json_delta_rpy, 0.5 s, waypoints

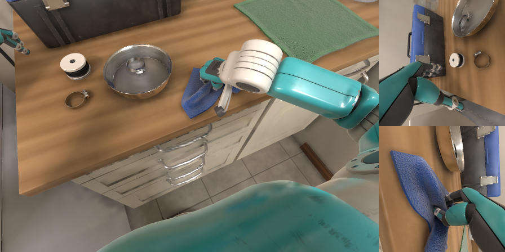R 336 -197 11, 17 -26 -95, 90 43 4, 3, tips 11 27 80, 12 42 83, 2 40 83, -8 34 80, -19 34 72. L 427 138 127, 25 21 -94, -71 70 -4, 63, tips 10 8 81, 14 -69 82, 3 -70 83, -8 -70 80, -19 -69 68. Camera 94 -28 350, 44 -20 -87, -42 -91 0

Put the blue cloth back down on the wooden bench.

{"right": {"position": {"x": 11.2, "y": -13.0, "z": -4.2}, "rotation": {"roll": -0.2, "pitch": 0.5, "yaw": 0.2}, "grip": 0.00, "thumb": {"thumb_x": 1.9, "thumb_y": 16.2, "thumb_z": -8.2}, "index": {"index_x": 1.2, "index_y": -14.2, "index_z": -5.8}, "middle": {"middle_x": 1.0, "middle_y": -7.1, "middle_z": -3.1}, "ring": {"ring_x": 0.1, "ring_y": -0.4, "ring_z": -0.1}, "little": {"little_x": 0.1, "little_y": 0.0, "little_z": 0.0}}, "left": {"position": {"x": 2.0, "y": 2.3, "z": -1.0}, "rotation": {"roll": 0.0, "pitch": 0.1, "yaw": 0.0}}}
